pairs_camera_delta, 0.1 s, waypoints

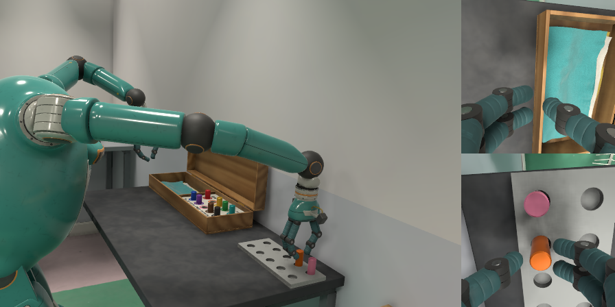R 185 259 1112, -6 98 21, -88 5 -48, 28, tips 0 -23 145, 12 22 147, -12 21 146. L -319 11 1650, 16 94 31, 86 -29 42, 8, tips 0 13 145, 12 -13 147, -12 -12 147. Base. Camera 508, 6 -98 -19

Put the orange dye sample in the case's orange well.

R: position x=+0 y=+0 z=+0 rotation rx=-0.2 ry=-0.1 rz=+0.4 grip=+1 thumb thumb_x=+0 thumb_y=+0 thumb_z=+0 index index_x=+0 index_y=+0 index_z=+0 middle middle_x=+0 middle_y=+0 middle_z=+0 | L: position x=+0 y=+0 z=+0 grip=+1 thumb thumb_x=+0 thumb_y=+0 thumb_z=+0 index index_x=+0 index_y=+0 index_z=+0 middle middle_x=+0 middle_y=+0 middle_z=+0 | base forward=+0 left=+0 turn_left=+0.1
